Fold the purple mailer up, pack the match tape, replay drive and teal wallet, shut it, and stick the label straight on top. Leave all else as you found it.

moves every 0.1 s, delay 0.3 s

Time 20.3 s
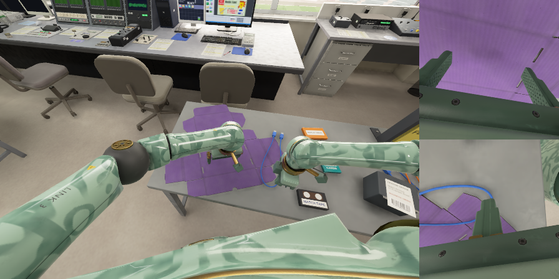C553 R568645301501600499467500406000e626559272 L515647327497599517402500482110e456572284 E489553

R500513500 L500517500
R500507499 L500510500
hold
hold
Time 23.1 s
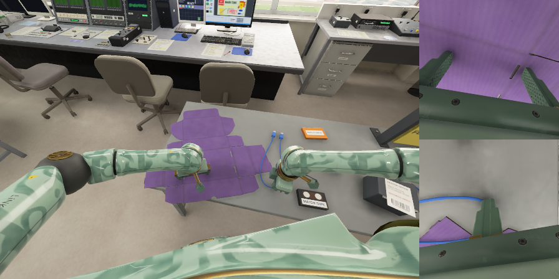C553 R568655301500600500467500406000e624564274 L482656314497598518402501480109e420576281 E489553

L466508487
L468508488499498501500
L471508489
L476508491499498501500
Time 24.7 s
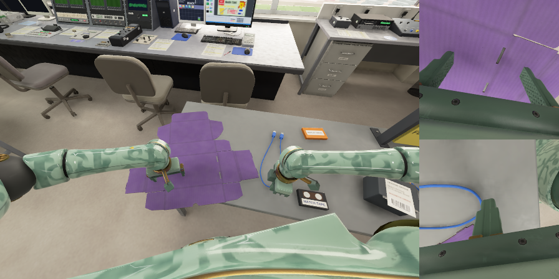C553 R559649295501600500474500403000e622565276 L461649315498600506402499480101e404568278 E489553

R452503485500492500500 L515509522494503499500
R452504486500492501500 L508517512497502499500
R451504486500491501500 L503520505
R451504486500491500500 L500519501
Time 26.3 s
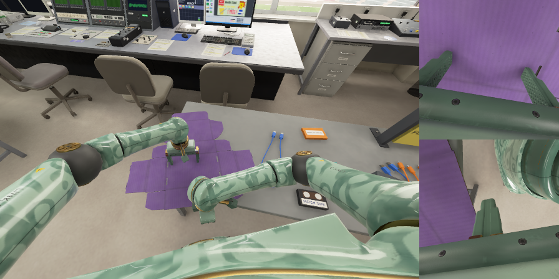C553 R498659279501600500512500401000e568595291 L472656331502600492401501489110e428573285 E489553

R499500508
hold
hold
hold
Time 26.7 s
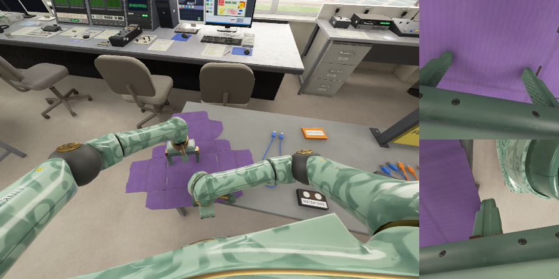C553 R497659283501600500512500401000e568594292 L472656331502600492401501488110e428573285 E489553

R499500505 L499509497
R498499506 L499511497
R498494508
R498488509
R498483510 L499512497
R498480512
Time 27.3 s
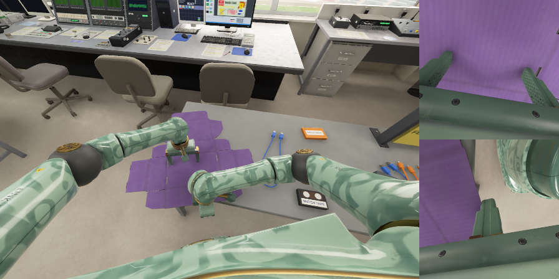C553 R497659284501600499512499401000e567594293 L472656332502600493401501488110e428573285 E489553

R497479514
R497479517
R496481520
R496484523501500502500
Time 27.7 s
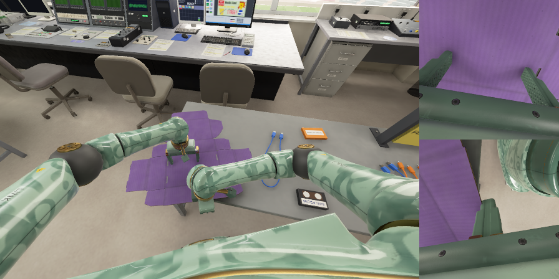C553 R497653286501600499512499401000e568591296 L472656332502600493401501488110e428573285 E489553

R498489527500500509500
R501492530499500516500
R505498530498500518500
R507500527498500518500
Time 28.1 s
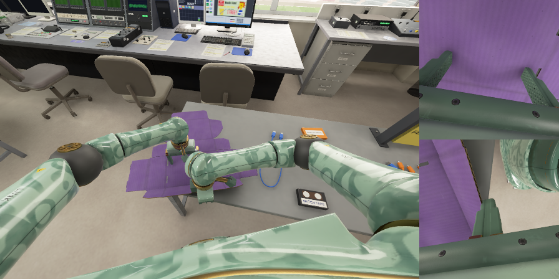C553 R496644292500600499511499401000e568586300 L472656332502600493401501488110e428574285 E489553

R507502526500500512500
R507504526
R506508525
R505512524
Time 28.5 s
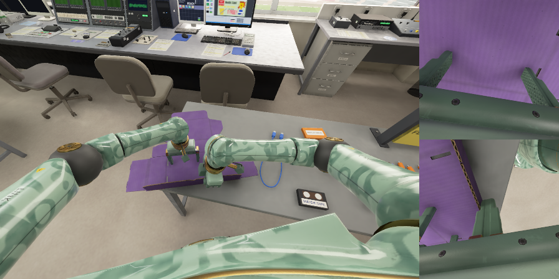C553 R498641304473596496512499401000e584586295 L472656332502600493401501488110e428573285 E489553

R503516521
R501518517
R500518513
R501519511
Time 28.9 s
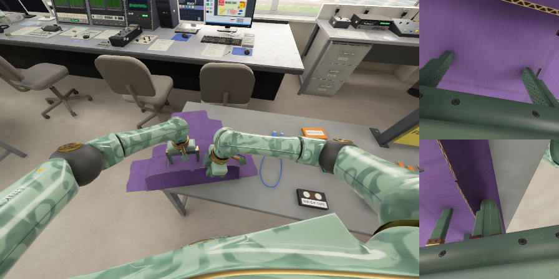C553 R499645313471596496512500401000e584586295 L472656332502600493401501488110e429573285 E489553

R501518510
R502516508
hold
hold
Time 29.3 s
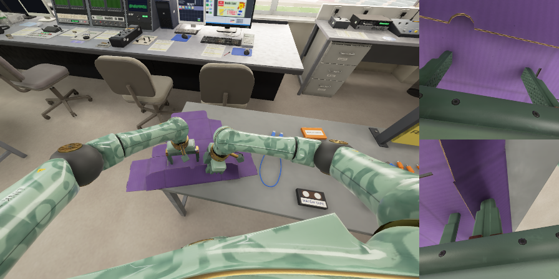C553 R499649317471595496512499401000e582587296 L472656333502600494401501488110e429574286 E489553

hold
hold
hold
hold
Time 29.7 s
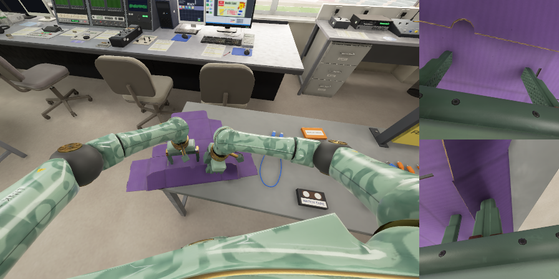C553 R499649317471596496512499401000e582587296 L472656333502600494401501488110e429574285 E489553

hold
hold
hold
hold
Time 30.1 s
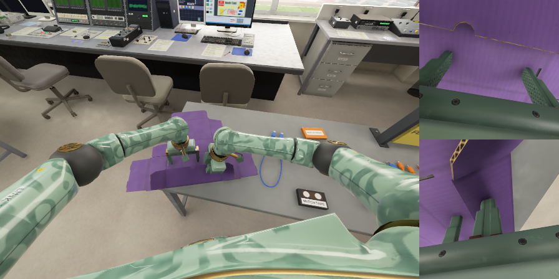C553 R499650317471596496512500401000e582587295 L472656332502600494401501488110e429574285 E489553

hold
R506489490499508497500
R511475476498516496500
R515480468498519497500
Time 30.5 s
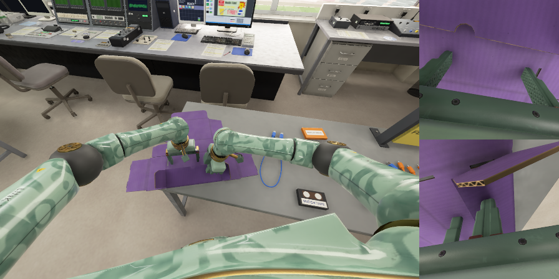C553 R499651317471596496512500401000e582587295 L472656332502600494401501488110e429573285 E489553

R519493466497519497500
R524505466497518496500
R530513469497518496500
R535517480497518497500
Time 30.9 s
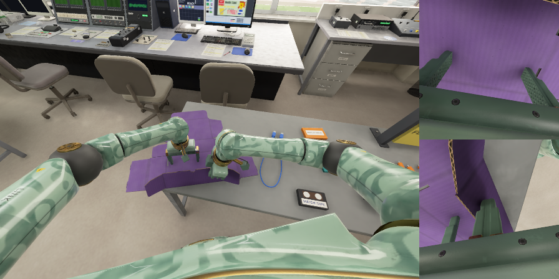C553 R503643308474597500493498400000e588585294 L472656332502600493401501488110e428573285 E489553

R537519491497518497500
R534517502497518497500
R530514512497518496500
R520509521497518496500
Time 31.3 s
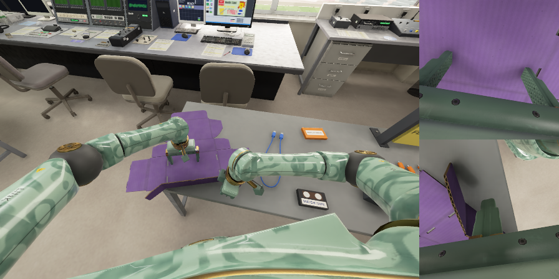C553 R518649295479598503462495408000e601586283 L472656332502600493401501488110e428573285 E489553

R510504527498518497500
R502501530498518497500
R498501530498518496500
R497501532498518496500
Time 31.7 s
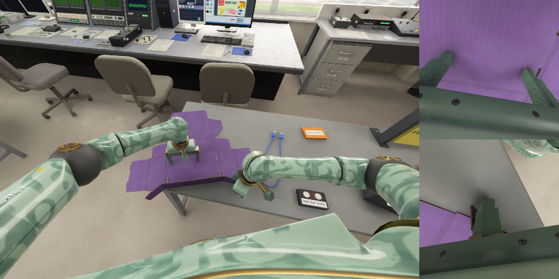C553 R528654300485599504440494420000e605584281 L472656332502600493401501488110e428573285 E489553

R495500533498518497500
R488500526498518497500
R480500519498518497500
R474500513498518497500
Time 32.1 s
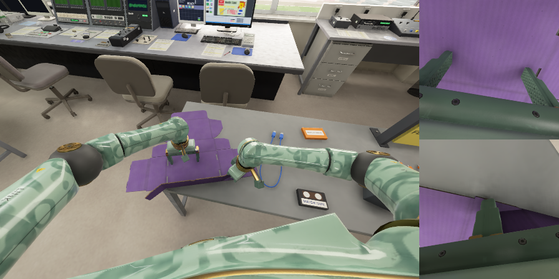C553 R528654315491600504418495443000e598585287 L472656332502600493401501488110e428573285 E489553

R472500509498518497500
R471500507498518497500
R472500505498516498500
R475500496498510503500
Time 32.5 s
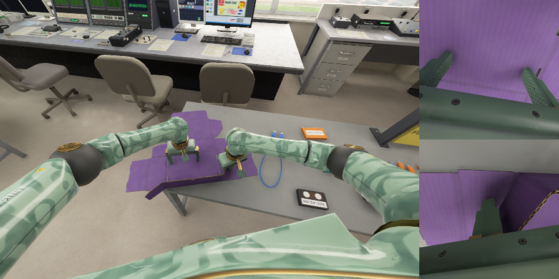C553 R519654322496600502405497468000e585588293 L472656332502600493401501488110e428573285 E489553

R479499488498503509500
R484499484498500512500
R488499483498500512500
R491499484498500512500
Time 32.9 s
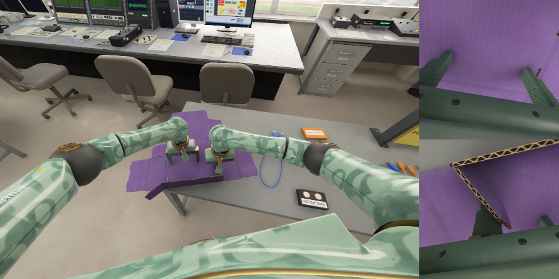C553 R509654323497600499401497487000e577589295 L472656332502600493401501488110e429573285 E489553

R494499487498500512500
R496499490499500507500
hold
R504498510500500498500
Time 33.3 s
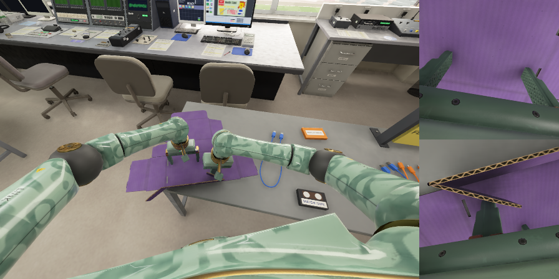C553 R503653316479598497403479488000e581592291 L472656332502600493401501488110e428573285 E489553

R511496526500500495500
R520494537501500492500
R527493542501500491500
R533494543501500490500
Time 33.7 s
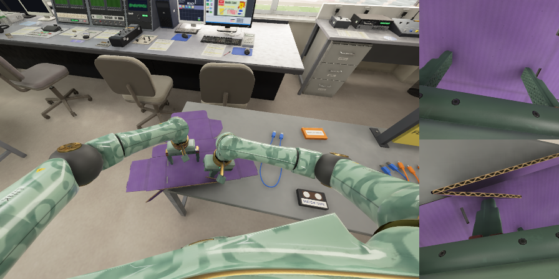C553 R504652316475597497404475488000e583591291 L472656332502600493401501488110e429573285 E489553

R535497542501500490500
R534501544501500492500
R530505544501500494500
R525507541501500495500
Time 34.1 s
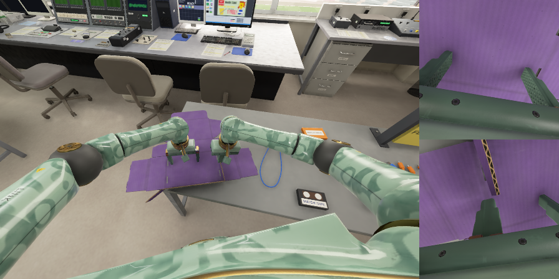C553 R517649334489599498401489488000e583584297 L472656332502600493401501488110e428573285 E489553

R520508536501500496500
R515508529501500497500
R511507522501500498500
R505510513
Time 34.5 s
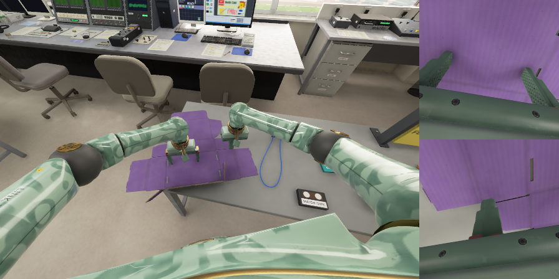C553 R528651350497600498401497488000e579582300 L472656332502600493401501488110e428573285 E489553

R498513504
R492510500
R488504499
R485504499
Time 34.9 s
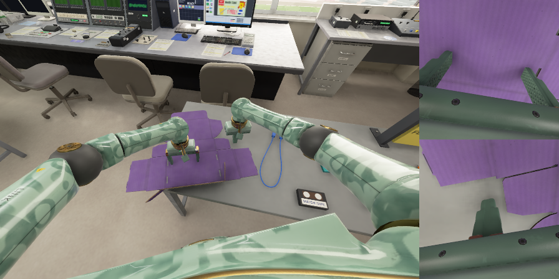C553 R533655360500600499401500488000e571581303 L472656332502600493401501488110e428573285 E489553

R485504498
R488504498
hold
R494504499500499501500
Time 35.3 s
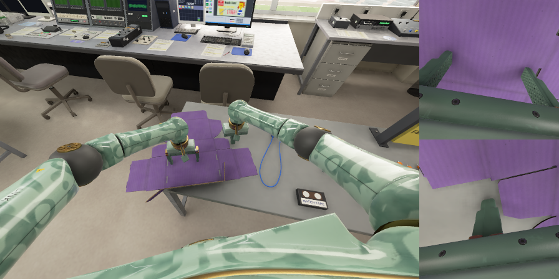C553 R530656360501600499401501488000e569581303 L472656332502600493401501488110e428573285 E489553

hold
hold
R494499499
R493494499
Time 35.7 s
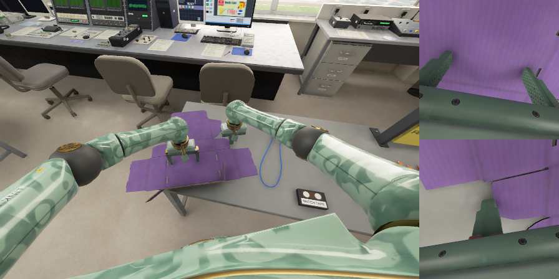C553 R529656360501600500401501487000e568581303 L472656332502600493401501488110e428573285 E489553

R492490499
R491488499
R489486499
R488485499
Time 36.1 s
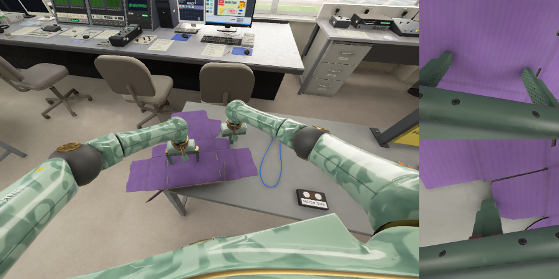C553 R529655359501600500401501487000e569581303 L472656332502600493401501488110e428573285 E489553

R485484498
R481484498
R477487497
R473491496
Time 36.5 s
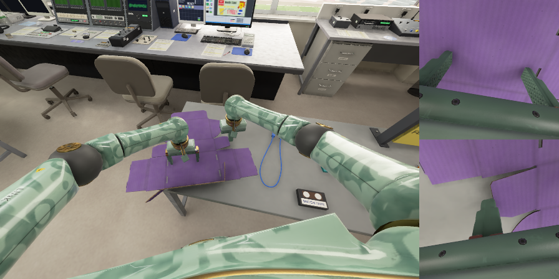C553 R527648359502600500401502487000e570579304 L472656332502600493401501488110e428573285 E489553

R469497495
R469502496500500502500
R473501497499500507500
R475503497498500512500
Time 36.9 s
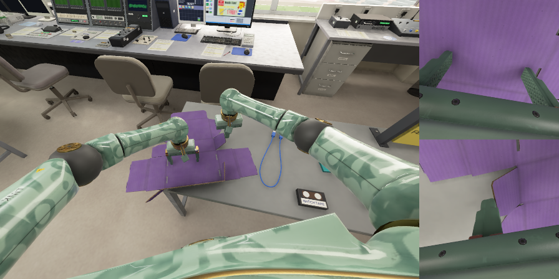C553 R518642358501600500401500487000e565577306 L472656332502600493401501488110e428573285 E489553

R476507497498500514500
R477511497498500514500
R481515498498500514500
R485517499498500512500
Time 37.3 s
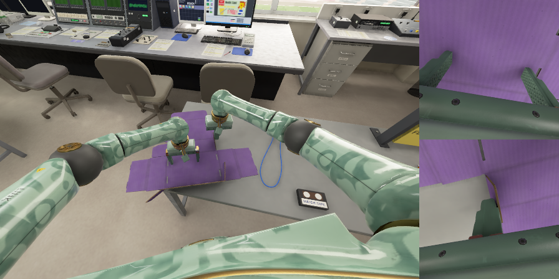C553 R506643356488599498402488487000e561579305 L472656332502600493401501488110e428573285 E489553

R490516499499500509500
R493514499499500506500
R497512500
R500507501500500500500
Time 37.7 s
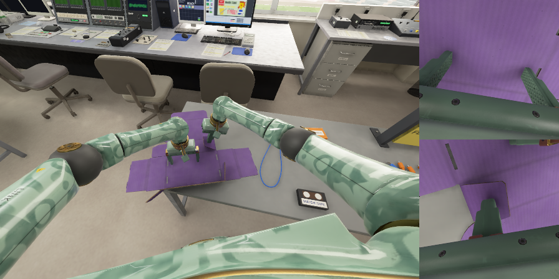C553 R499649355470595495406469488000e559583302 L472656332502600493401501488110e428573285 E489553

R510495502501500497500
R521485503501500494500
R530481502501500490500
R536482500501500488500
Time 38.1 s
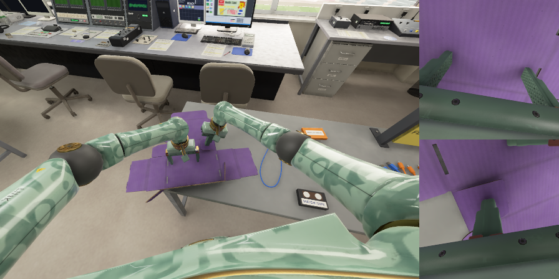C553 R497653355466594495407466488000e558584301 L472656332502600493401501488110e429573285 E489553

R538489498502500485500
R538496495502500484500
R539500491501500487500
R542502488500500490500
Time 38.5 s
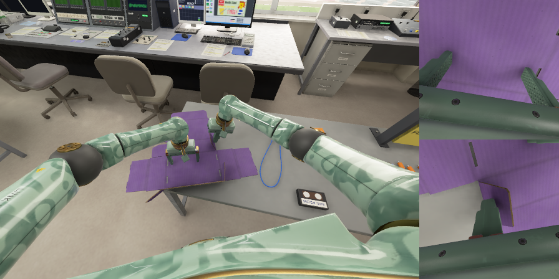C553 R512645355482598498403481487000e570581303 L472656332502600493401501488110e428573285 E489553

R544504484e538496490
R545505482500500498500
R545506480
R544507481499500500500
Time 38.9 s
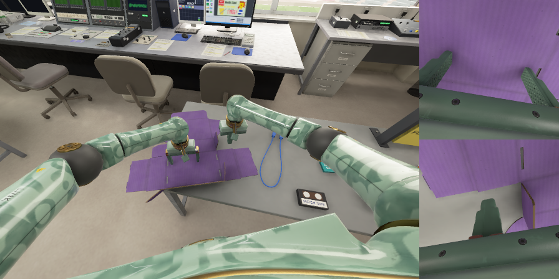C553 R527644351498600500401498487000e579580301 L472656332502600493401501488110e428573285 E489553

R539510483
R531513485
R523514488
R516515492
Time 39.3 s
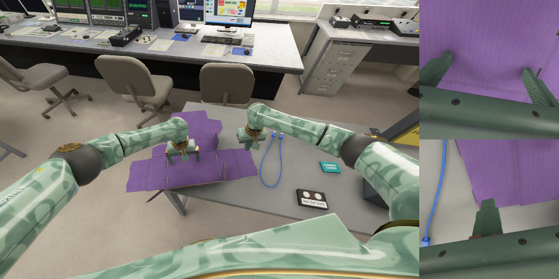C553 R549647341500600500401500487000e601578291 L472656332502600493401501488110e428573285 E489553

R506516496
R498515499
R492509499
R489503499
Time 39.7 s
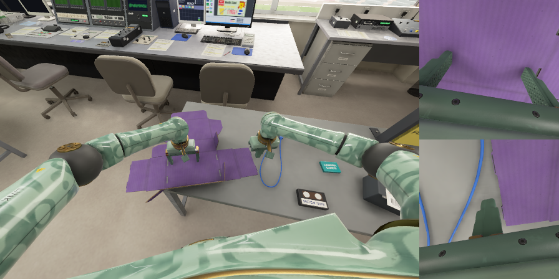C553 R558654336500600500401500487000e606579286 L472656332502600493401501488110e428573285 E489553

R487502499
R486502499
hold
R493502500
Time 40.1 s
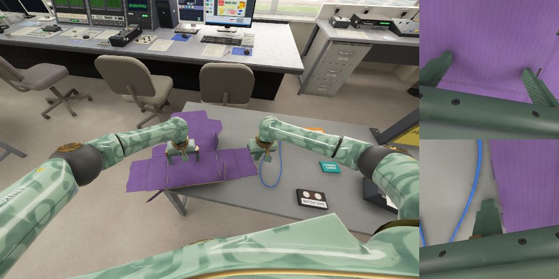C553 R555656336501600500401501487000e603581287 L472656332502600493401501488110e428573285 E489553

hold
hold
R493498500
R492494500
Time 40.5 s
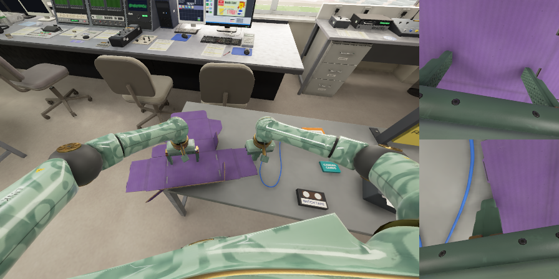C553 R554656335502600500401502488000e603581287 L472656332502600493401501488110e428573285 E489553

R492489500
R490487500
R488486500
R487484500
R484483499
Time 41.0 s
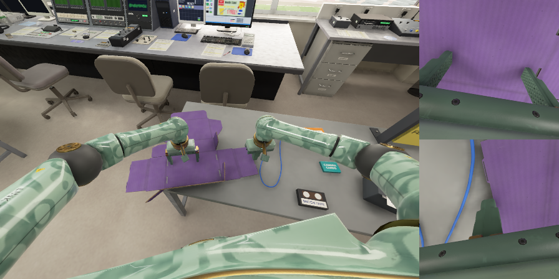C553 R554654335502600500401502487000e603580287 L472656332502600493401501488110e428573285 E489553

R481484499
R477486498
R474489498
R473494498
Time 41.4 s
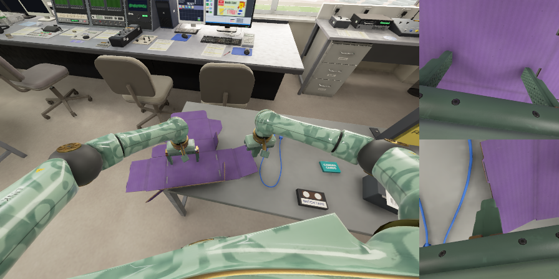C553 R551646335502600500401502488000e603577290 L472656332502600493401501488110e428573285 E489553

R499501502500500500500 L499501502500500500500
hold
hold
L500501498
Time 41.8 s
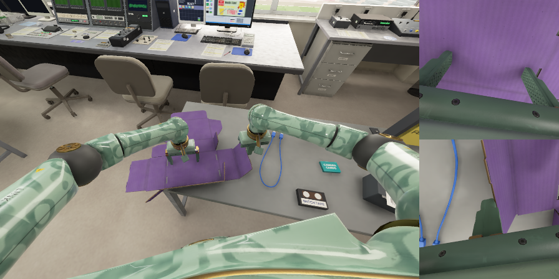C553 R543641334501600499401501487000e602576292 L472656332502600493401501488110e428573285 E489553

hold
hold
L500502499
R502503500500499501500 L500505499498500500500
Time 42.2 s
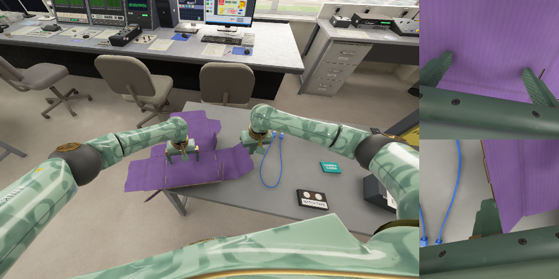C553 R546641334502600500401502488000e602576291 L472656332502600494401501488110e428573284 E489553

R503506500500499502500 L500509498
R499506500 L500510498498499501500
R493503499
R487498499
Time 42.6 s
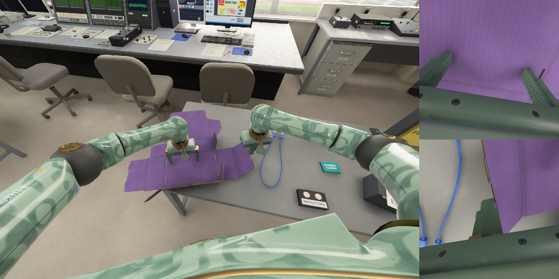C553 R547642335501600500401501487000e603576291 L472656332502600492401501488110e429573285 E489553

R484495499
R481497498
R479499498
R474500502
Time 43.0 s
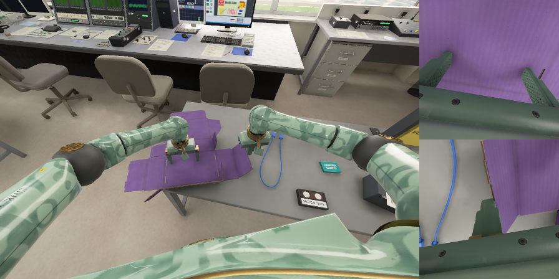C553 R544642334500600500401500487000e601577292 L472656333502600492401501487110e430574285 E489553

R473501506
R493503507
R517504506
R528504505
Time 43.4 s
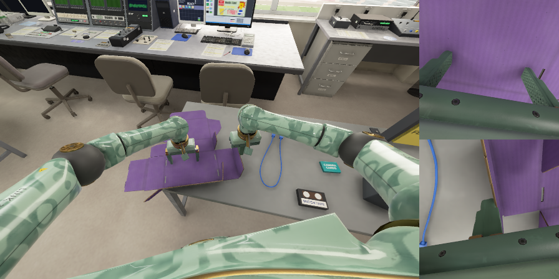C553 R534641334500600500401500487000e595578295 L472656333502600492401501487110e430574285 E489553

R527501505
R517489504
R504476502 L500508498
R484471499 L500497498
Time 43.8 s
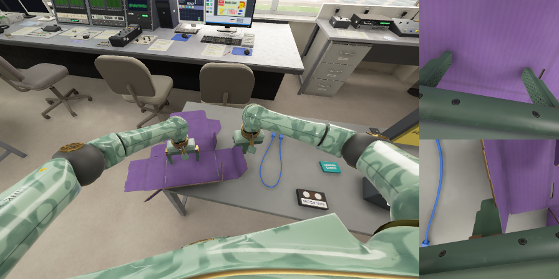C553 R540642336500600500401500487000e597578294 L472656333502600492401501487110e429574285 E489553

R466473496 L498483497500499501480
R454481493 L489469491502500501500
R450489491 L479462482504500501463
R449495491 L475463476505500501500
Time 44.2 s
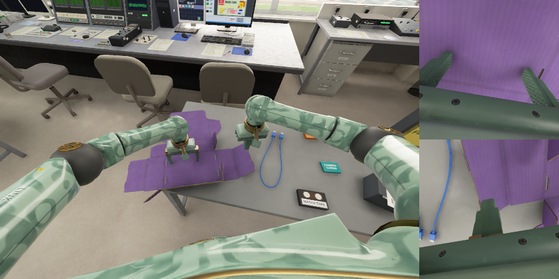C554 R538632336500600500401500487000e599573294 L472655331501600491401500487110e429573284 E489553

R449498492 L474466472505500501469
R449501492e456507509 L474474466
R452504492500500500533 L473482460500500500471
R464507493 L474488456
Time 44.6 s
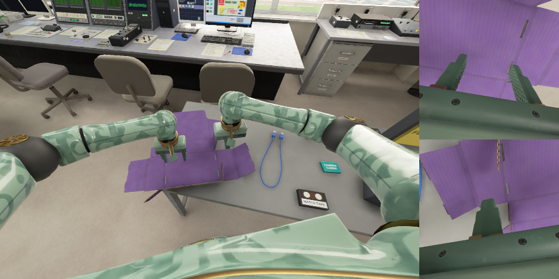C553 R513628332500600500401500487000e580573304 L462637322500600500401500487039e406562281 E489553

R476509495501500501540 L477492453
R483512496501500501533 L485497451
R486514497500500501540 L491501449499499500491
R487517497500500500531 L494506448
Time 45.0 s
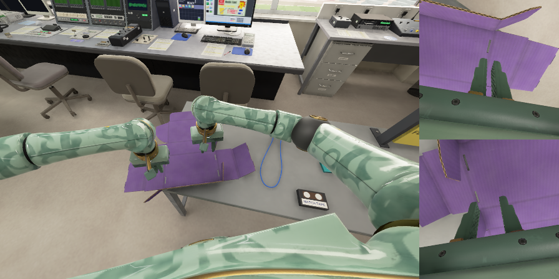C553 R497631330501600500401501487043e565576306 L451631304500600501401500488009e389558271 E489553

R489521498501500500522 L496512451499500500500
R492528498 L497525467
R496534499500499501505 L499538482
R498531500 L500539493
